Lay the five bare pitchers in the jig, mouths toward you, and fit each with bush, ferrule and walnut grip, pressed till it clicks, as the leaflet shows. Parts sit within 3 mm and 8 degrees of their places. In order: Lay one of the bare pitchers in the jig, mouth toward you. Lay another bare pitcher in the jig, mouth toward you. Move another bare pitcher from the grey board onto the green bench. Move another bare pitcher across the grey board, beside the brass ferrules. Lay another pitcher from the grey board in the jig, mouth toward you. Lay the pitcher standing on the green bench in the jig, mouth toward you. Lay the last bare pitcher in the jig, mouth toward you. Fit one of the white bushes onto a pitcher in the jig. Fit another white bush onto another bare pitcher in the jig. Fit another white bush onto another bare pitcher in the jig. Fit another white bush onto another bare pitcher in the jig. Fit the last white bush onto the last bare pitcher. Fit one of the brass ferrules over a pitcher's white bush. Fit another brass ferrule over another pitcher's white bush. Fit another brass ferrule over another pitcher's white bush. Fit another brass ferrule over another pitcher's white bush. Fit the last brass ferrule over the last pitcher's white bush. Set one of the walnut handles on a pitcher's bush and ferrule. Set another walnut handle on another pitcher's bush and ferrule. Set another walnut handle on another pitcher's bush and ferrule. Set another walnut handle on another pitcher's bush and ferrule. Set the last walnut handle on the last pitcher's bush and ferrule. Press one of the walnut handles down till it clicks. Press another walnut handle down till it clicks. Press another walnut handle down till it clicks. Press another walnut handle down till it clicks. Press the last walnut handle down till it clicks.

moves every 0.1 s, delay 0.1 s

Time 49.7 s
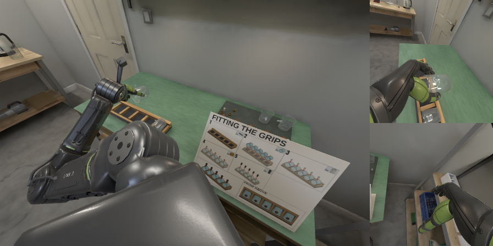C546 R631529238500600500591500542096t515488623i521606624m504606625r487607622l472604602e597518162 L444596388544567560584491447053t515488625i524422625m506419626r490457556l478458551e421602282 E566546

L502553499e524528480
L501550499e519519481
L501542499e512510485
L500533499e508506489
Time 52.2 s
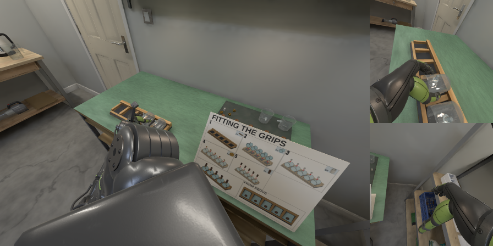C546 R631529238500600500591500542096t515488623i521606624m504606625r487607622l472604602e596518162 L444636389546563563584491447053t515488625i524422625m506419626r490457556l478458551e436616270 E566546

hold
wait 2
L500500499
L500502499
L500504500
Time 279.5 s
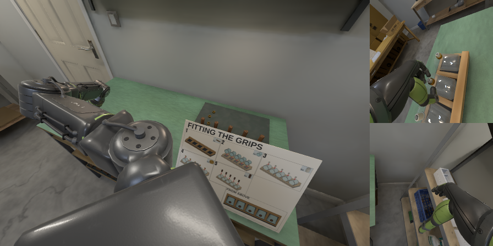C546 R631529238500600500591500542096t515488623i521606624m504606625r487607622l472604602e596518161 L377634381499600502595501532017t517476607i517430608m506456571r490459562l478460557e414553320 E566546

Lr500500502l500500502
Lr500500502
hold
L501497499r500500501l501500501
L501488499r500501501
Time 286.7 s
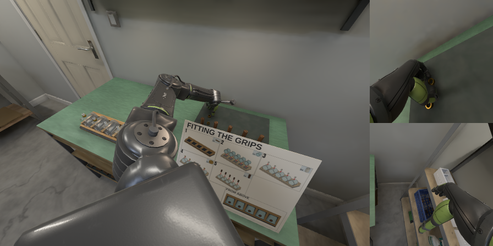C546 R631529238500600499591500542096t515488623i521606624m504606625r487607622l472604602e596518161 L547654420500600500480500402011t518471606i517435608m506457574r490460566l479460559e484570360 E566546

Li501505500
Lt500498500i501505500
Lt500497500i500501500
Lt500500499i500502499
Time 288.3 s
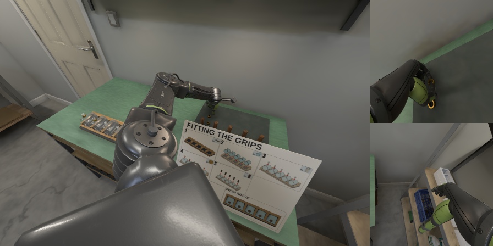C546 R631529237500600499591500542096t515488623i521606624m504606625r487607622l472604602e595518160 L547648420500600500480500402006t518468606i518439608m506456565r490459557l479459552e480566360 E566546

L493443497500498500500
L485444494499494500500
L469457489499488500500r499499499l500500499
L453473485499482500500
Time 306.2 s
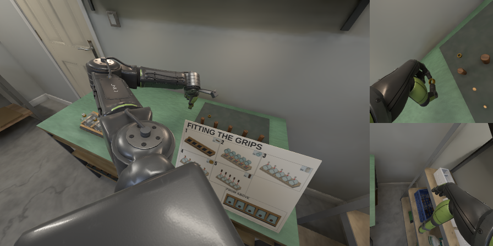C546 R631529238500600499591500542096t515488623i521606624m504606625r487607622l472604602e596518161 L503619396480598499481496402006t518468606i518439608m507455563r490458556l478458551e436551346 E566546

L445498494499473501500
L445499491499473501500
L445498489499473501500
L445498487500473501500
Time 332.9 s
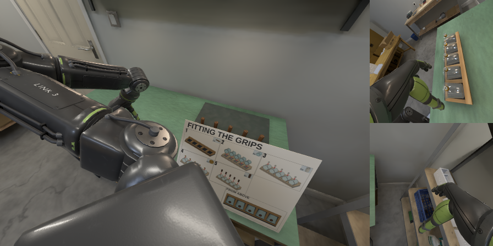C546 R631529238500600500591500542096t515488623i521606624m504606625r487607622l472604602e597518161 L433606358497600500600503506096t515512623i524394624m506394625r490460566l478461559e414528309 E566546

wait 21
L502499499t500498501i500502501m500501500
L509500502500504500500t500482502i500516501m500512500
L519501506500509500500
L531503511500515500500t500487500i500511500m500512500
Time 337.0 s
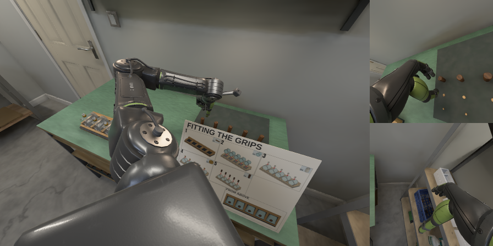C546 R631529238500600499591500542096t515488623i521606624m504606625r487607622l472604602e596518161 L534620385499600499498499400035t515478624i524428625m506427625r490460566l479461560e458557357 E566546

L535518503501517499500m500501500
L521526502500510499500
L509529501500504499500
L502523500
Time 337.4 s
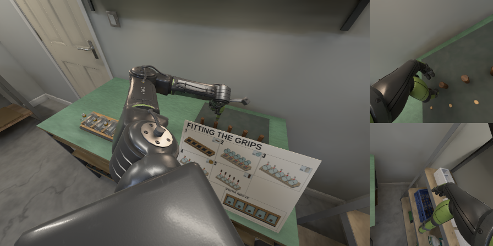C546 R631529238500600500591500542096t515488623i521606624m504606625r487607622l472604602e596518161 L545631386499600499480499402035t515478624i524428625m506428625r490460566l479461560e465563359 E566546

L499514499501500499500
L498507499
L499503499
L500500499500500500500
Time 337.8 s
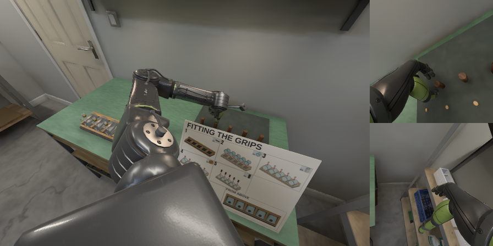C546 R631529237500600500591500542096t515488623i521606624m504606625r487607622l472604602e596518161 L545635386500600500480500402035t515478624i524428625m506428625r490460566l479461560e466564359 E566546

hold
hold
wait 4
L498498499
hold
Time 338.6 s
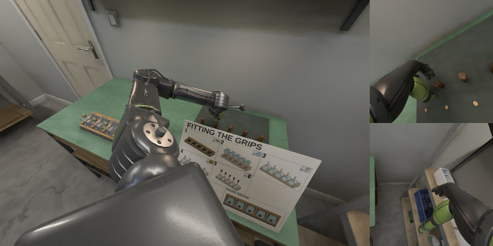C546 R631529238500600500591500542096t515488623i521606624m504606625r487607622l472604602e596518161 L545635386500600500480500402035t515478624i524428625m506428625r490460566l479461560e466564359 E566546

hold
hold
L499506499
L499514500
L500516500e506503501
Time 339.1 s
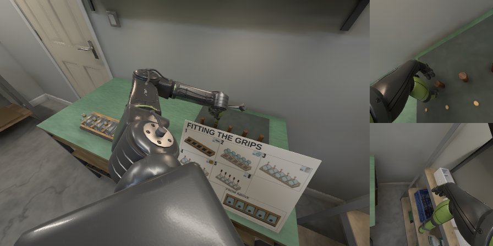C546 R631529238500600500591500542096t515488623i521606624m504606625r487607622l472604602e596518161 L544637386500600500480500402035t515478624i524428625m506428625r490460566l479461560e466565359 E566546

L500514499
L500510499
L499508499
L499504499
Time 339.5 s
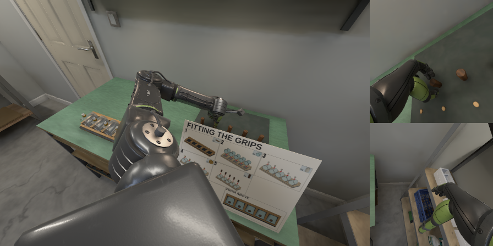C546 R631529238500600499591500542096t515488623i521606624m504606625r487607622l472604602e596518161 L544643386500600500480500402035t515478624i524428625m506428625r490460566l479461560e468566359 E566546

hold
hold
Lt500496500i500505500m500504500
hold
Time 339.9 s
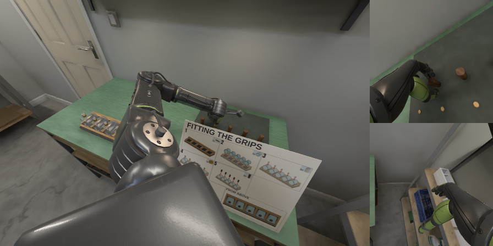C546 R631529238500600500591500542096t515488623i521606624m504606625r487607622l472604602e596518161 L544644386500600500480500402033t515477624i524429625m506429625r490460566l479461560e468566359 E566546

Li500505500m500504500
Lt500497500i500505500m500504500
Lt500497500i500505500m500504500
Lt500497500i500505500m500504500
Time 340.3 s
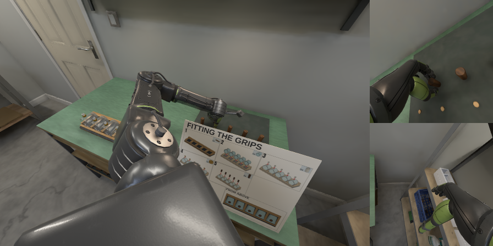C546 R631529238500600500591500542096t515488623i521606624m504606625r487607622l472604602e596518161 L544644386500600500480500402023t515473624i524436625m506435625r490460566l479461560e468566359 E566546

Lt500497500i500505500m500504500
Lt500497500i500505500m500504500
Lt500501500i500501500m500504500
Lm500504500
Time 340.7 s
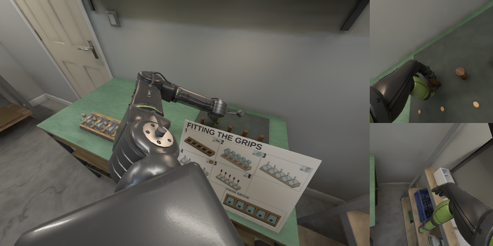C546 R631529238500600500591500542096t515488623i521606624m504606625r487607622l472604602e596518161 L544644386500600500480500402017t515472624i524440626m506440625r490460566l479461560e468566359 E566546

Lm500504500
Lm500504500
Lt500499500i500501500m501500500
Lt501493499i499504499m500502499r500500499l500500499
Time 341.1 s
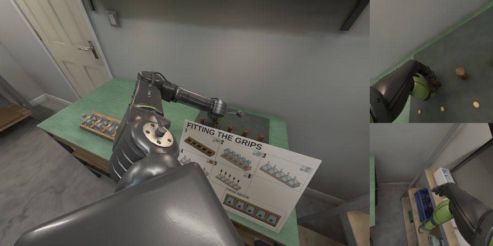C546 R631529238500600499591500542096t515488623i521606624m504606625r487607622l472604602e596518161 L544644387500600500480500402017t515473624i524439626m506443625r490460566l479461560e468566359 E566546

Lt501488498i499506498m500504498r500500497l501500497
Lt501488497i499507498
Lt501488496m500506497r500500497l501500497
Lt501487496i499509497m500507497r500500497l501500498
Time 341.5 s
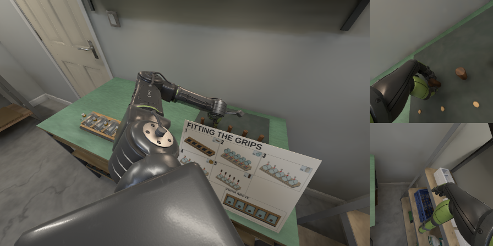C546 R631529238500600500591500542096t515488623i521606624m504606625r487607622l472604602e596518161 L544644386500600500480500402014t515470624i524440626m506443625r490460563l479461557e468566359 E566546

Li498509497l500500498
Lt501487497m499507497r500500497l500500498
Lt501486496l500500498
L500497498r500499497l500499498
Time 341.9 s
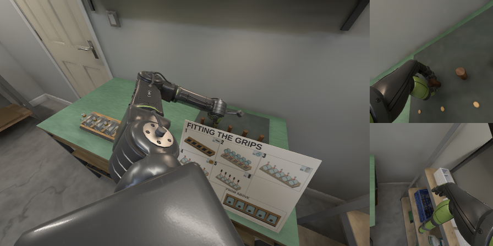C546 R631529238500600500591500542096t515488623i521606624m504606625r487607622l472604602e596518161 L544644386500600500480500402013t515470624i524441626m506444625r490460560l479461554e468566359 E566546

L499488499l500499498
L499478499
L499471499r500499498l500499498
L499466499
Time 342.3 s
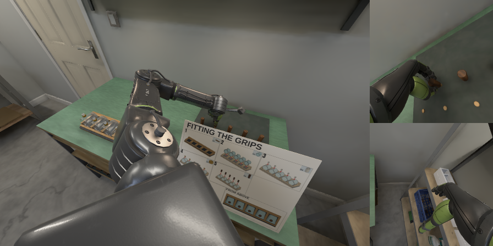C546 R631529237500600500591500542096t515488623i521606624m504606625r487607622l472604602e596518161 L544637386500600500480500402013t515470624i524441626m506444625r490459557l478459552e466564359 E566546

L492458499499498501500
L483453500498496503500i498509497r499499499l500499500
L465463501495491506500t501485496i498510497
L449478502492486509500r499499499
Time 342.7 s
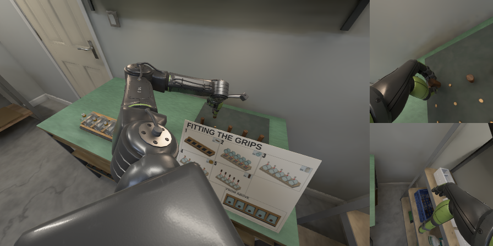C546 R631529237500600500591500542096t515488623i521606624m504606625r487607622l472604602e596518161 L536620387495600496488496401013t515470624i524441626m506444625r490458556l478458551e459557358 E566546

L442486503491485511500
L440489503491485511500r500499500
L439490503492484511500
L439490503493484510500
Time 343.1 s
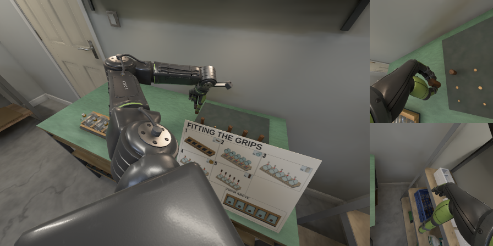C546 R631529238500600500591500542096t515488623i521606624m504606625r487607622l472604602e596518161 L510614388483597481513483402013t514470624i524441626m506444625r490457556l478458551e448550353 E566546

L440491502495484510500e476488486
L439492502496484510500
L439492502498484509500
L439493502500484509500
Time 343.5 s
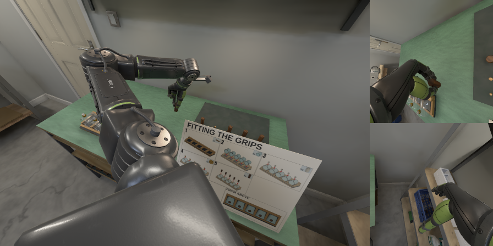C546 R631529238500600500591500542096t515488623i521606624m504606625r487607622l472604602e596518161 L483611389476592470539481410013t514470624i524441626m506444625r490457556l478458551e437543346 E566546

L440493501501485509500
L439493501501485508500
L439494501502484507500e483490482
L439495501504484506500
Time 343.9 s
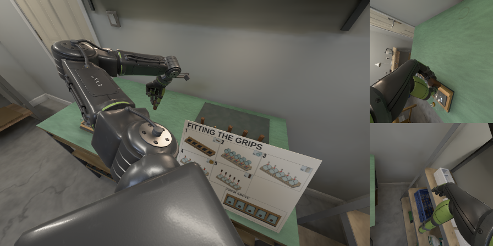C546 R631529238500600500591500542096t515488623i521606624m504606625r487607622l472604602e596518161 L456608389473590465561488422013t514470624i524441626m506444625r490457556l478458551e430537338 E566546

L438496501505484505500
L438496500506484504500
L439496500508484504500
L438497500508484504500
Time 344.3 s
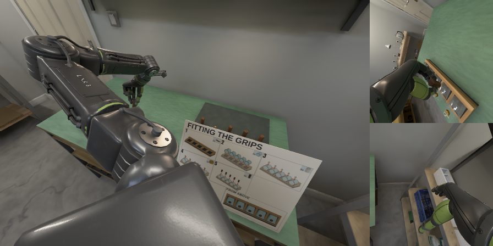C546 R631529238500600500591500542096t515488623i521606624m504606625r487607622l472604602e596519161 L429607390475591467579499439013t514470624i524441626m506444625r490457556l478458551e424532329 E566546

L439498500508484502500e489500485
L439498500509483501500e488504485
L438498499511482499500
L438499499511482498500
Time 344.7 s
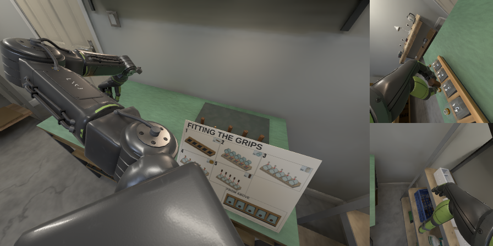C546 R631529238500600500591500542096t515488623i521606624m504606625r487607622l472604602e597519161 L402607390483595474592507462013t514470624i524441626m506444625r490457556l478458551e419534323 E566546

L438500499512482497500
L439501499513482495500
L443501498512483495500
L448501499511485496500
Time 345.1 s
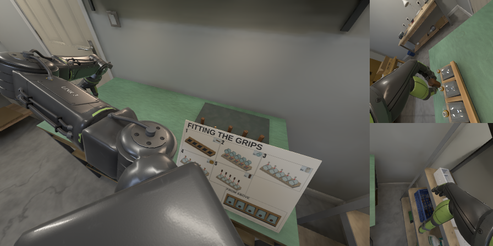C546 R632529237500600500591500542096t515488623i521606624m504606625r487607622l472604602e597519161 L375608390495599489599504490013t514470624i524441626m506444625r490457556l478458551e416540320 E566546

L457501500509487497500
L468501500507490497500
L481504500505494498500t503485495i498510496m500505498
L493506500
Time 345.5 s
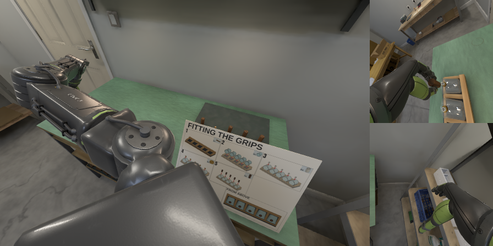C546 R632529237500600500591500542096t515488623i521606624m504606625r487607622l472604602e597519161 L360610390501600499600499505013t514470624i524441626m506444625r490457556l478458551e416547323 E566546

L498505500501499501500
L500502499
L501500499
hold
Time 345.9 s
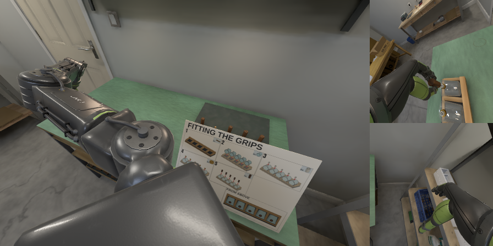C546 R632529237500600500591500542096t515488623i521606624m504606625r487607622l472604602e597519161 L359611390500600500600500506013t515470624i524441626m506444625r490457556l478458551e416549323 E566546

hold
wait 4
L503498500
hold
hold
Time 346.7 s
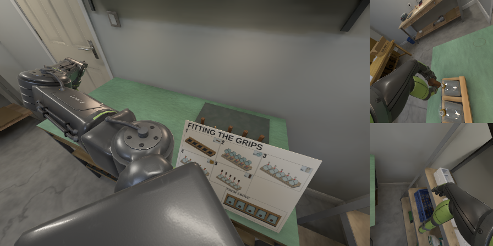C546 R632529237500600500591500542096t515488623i521606624m504606625r487607622l472604602e597519161 L359611391500600500600500506013t515470624i524441626m506444625r490457556l478458551e416548323 E566546

hold
L501501500497500502500
L502503501494500504500
L504505502492500506500
L503505502492500507500
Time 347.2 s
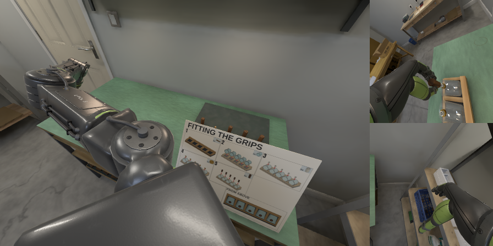C546 R632529237500600500591500542096t515488623i521606624m504606625r487607622l472604602e597519161 L360613391496600494600504506013t515470624i524441626m506444625r490457556l478458551e419550328 E566546

L502505501493500506500
L502505500495500504500
L502506500497500502500
L501507499
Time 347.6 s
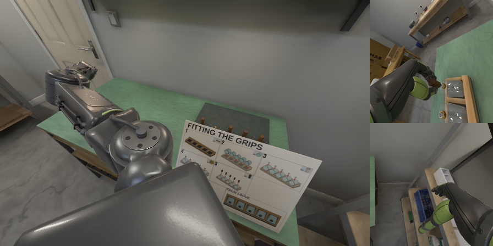C546 R632529237500600500591500542096t515488623i521606624m504606625r487607622l472604602e597519161 L360616391489598484599512505013t515470624i524441626m506444625r490457556l478458551e423553332 E566546

hold
L501500499
hold
hold
hold
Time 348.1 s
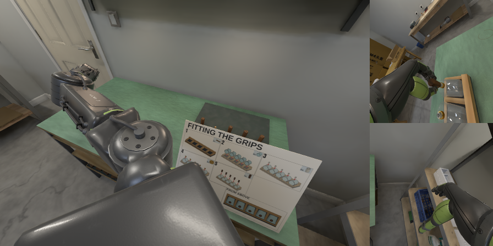C546 R632529237500600500591500542096t515488623i521606624m504606625r487607622l472604602e597519161 L360618391489598484599512505013t515470624i524441626m506444625r490457556l478458551e423554333 E566546

L500500499
L500502500
L500503500
L499503499
L499502497
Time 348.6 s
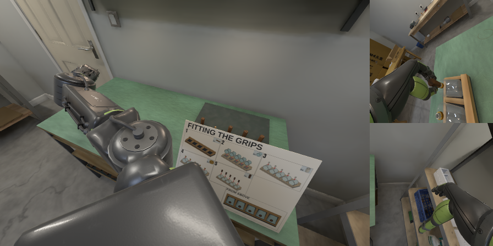C546 R632529237500600500591500542096t515488623i521606624m504606625r487607622l472604602e597519161 L359619392489598484599512505013t515470624i524441626m506444625r490457556l478458551e424556334 E566546

L498501495502500499500
L497501494505500497500
L498500495507500495500
L498500495507500494500
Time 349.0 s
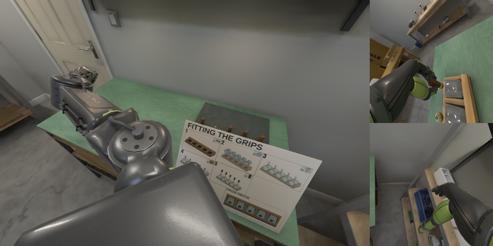C546 R632529237500600500591500542096t515488623i521606624m504606625r487607622l472604602e597519161 L358621390492599489599509506013t515470624i524441626m506444625r490457556l478458551e420555329 E566546

L498500496507500494500
L499501498507500494500
L500501499505500496500
L501500499503500498500
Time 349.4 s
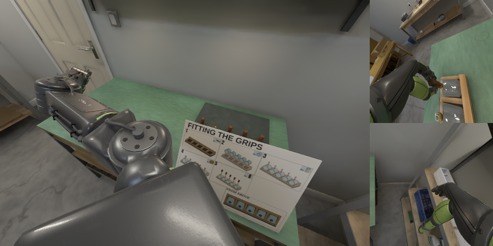C546 R632529237500600500591500542096t515488623i521606624m504606625r487607622l472604602e597519161 L358622390501600499600500506013t515470624i524441626m506444625r490457556l478458551e417555325 E566546

L502500500
L501500499
hold
hold
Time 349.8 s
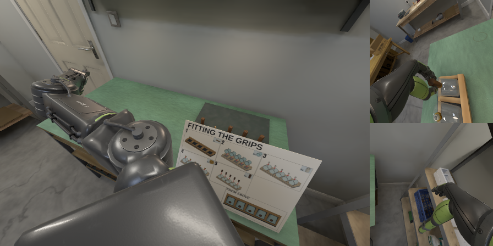C546 R632529237500600500591500542096t515488623i521606624m504606625r487607622l472604602e597519161 L358622390502600501600498506013t515470624i524441626m506444625r490457556l478458551e417555325 E566546

Lt501489497i499508497m500504498
Lt500496499i499503499m500501499
Lt500501500i500499500m500499500
Lt500503500i500496500m500497500
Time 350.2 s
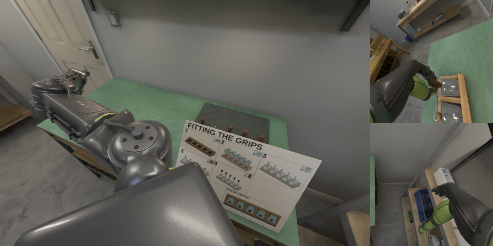C546 R632529238500600500591500542096t515488623i521606624m504606625r487607622l472604602e597519161 L358622390502600500600498506014t514471624i524441625m506443625r490457556l478458551e417555325 E566546

Lt500505500i500495500m500495500
Lt501511500i500487500m500484500r500502503l501502503
Lt501507500i500490500m500487500r500501503l500501503
Lt500502501i500494500r500502507l500501504
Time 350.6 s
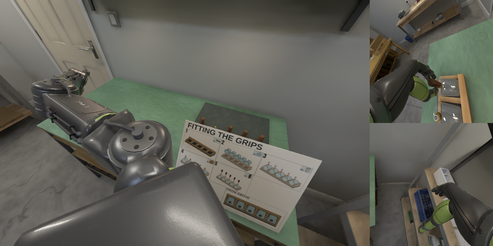C546 R632529238500600500591500542096t515488623i521606624m504606625r487607622l472604602e597519161 L358622390502600500600498506032t515479624i524431626m506433625r490458558l478459553e417555325 E566546

Lr500500504
Lr500500504l501502504
Lt500499500m500500501r500500502
Lr500500502l501501503
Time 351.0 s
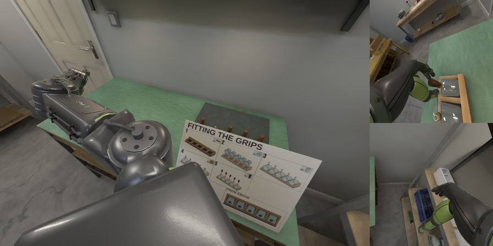C546 R632529237500600500591500542096t515488623i521606624m504606625r487607622l472604602e597519161 L358622390502600500600498506036t515479625i524428626m506428625r490459563l478461557e417555325 E566546

Lr500500502
hold
Lr500501501
L501497499
L501489499
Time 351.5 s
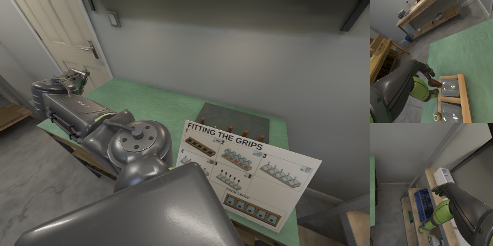C546 R632529237500600500591500542096t515488623i521606624m504606625r487607622l472604602e597519161 L358622390502600500600498506036t515478625i524428626m506428626r490460566l479461559e417555324 E566546

L501480499
L502472499
L507471499500502500500
L523481500500508500500
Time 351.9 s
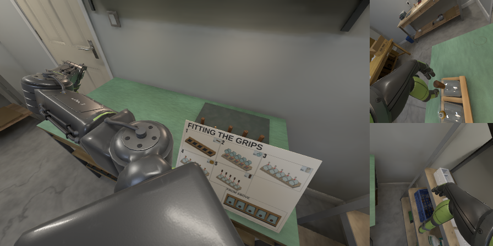C546 R632529237500600500591500542096t515488623i521606624m504606625r487607622l472604602e597519161 L359612390501600500600499505036t515478625i524428626m506428626r490460566l479461559e416549322 E566546

L541493500500513500500
L553499500500516500500
L558501501500517500500e496481483
L560502501500518500500e498485488
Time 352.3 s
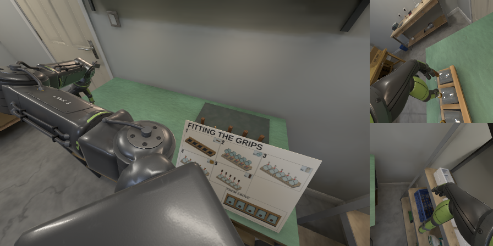C546 R632529237500600500591500542096t515488623i521606624m504606625r487607622l472604602e597519161 L380610391500600500598500482036t515478625i524428626m506428626r490460566l479461559e412540313 E566546

L561503501500519499500
L561503501500519499500
L561503501500519499500
L560502501501519499500
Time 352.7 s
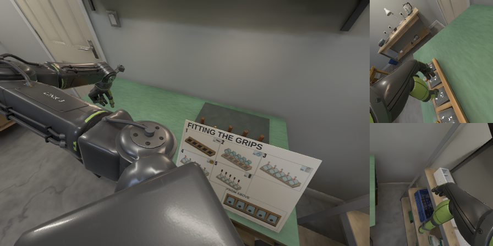C546 R631529238500600500591500542096t515488623i521606624m504606625r487607622l472604602e597518161 L407612391501600500589499455036t515478625i524428626m506428626r490460566l479461559e412536310 E566546

L560502501501519500500
L561502501500518500500
L561503501500518500500
L560503501500519499500e506504515
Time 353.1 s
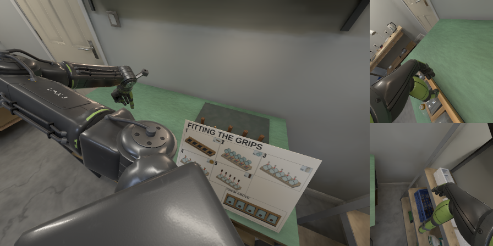C546 R631529238500600500591500542096t515488623i521606624m504606625r487607622l472604602e597518161 L433614392500600500573500432036t515478625i524428626m506428626r490460566l479461559e414535315 E566546

L560502501500519499500e507506517
L560502500500519500500e511506522
L559502500500518500500e513506524
L559502501500518500500e516509527
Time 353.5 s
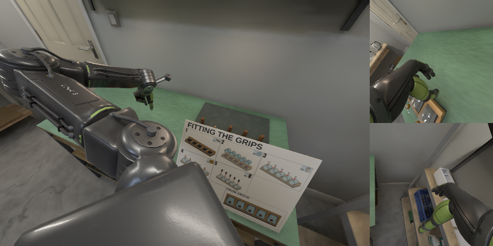C546 R631529238500600500591500542096t515488623i521606624m504606625r487607622l472604602e597518161 L459615393500600500551499414036t515478625i524428626m506428626r490460566l479461559e419537324 E566546

L560502501500519500500e518511528
L560502501501519499500e519511527
L559502500501518499500e522512527
L559502500501518500500
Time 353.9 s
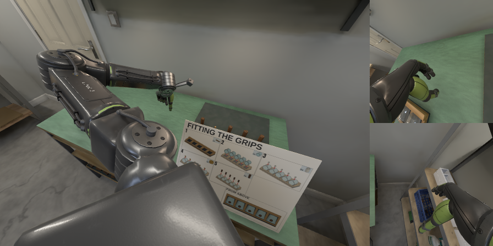C546 R631529238500600500591500542096t515488623i521606624m504606625r487607622l472604602e596518161 L486617394500600500524500403036t515478625i524428626m506428626r490460566l479461559e427542337 E566546

L559502500500519500500
L559502500500519500500
L559503500500518500500
L553508500501516499500
